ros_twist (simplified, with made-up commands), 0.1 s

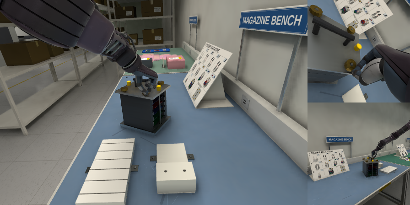R 526 -200 181, 0 0 -100, 98 -19 0, 0, tips 17 36 101, 15 39 100, 5 38 53, -9 36 47, -18 35 43. Base. Camera 151 -639 415, 61 66 -43, 72 -70 -6

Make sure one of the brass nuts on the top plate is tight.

twist: {linear: {x: 0.000, y: 0.000, z: 0.000}, angular: {x: 0.00, y: 0.00, z: 0.00}}
gripper: {position: 0.000}
thumb: {thumb_x: 0.000, thumb_y: 0.000, thumb_z: 0.000}
index: {index_x: 0.000, index_y: 0.000, index_z: 0.000}
middle: {middle_x: 0.000, middle_y: 0.000, middle_z: 0.000}
ring: {ring_x: 0.000, ring_y: 0.000, ring_z: 0.000}
little: {little_x: 0.000, little_y: 0.000, little_z: 0.000}
cmd_vel: {linear: {x: 0.000, y: 0.000}, angular: {z: 0.00}}
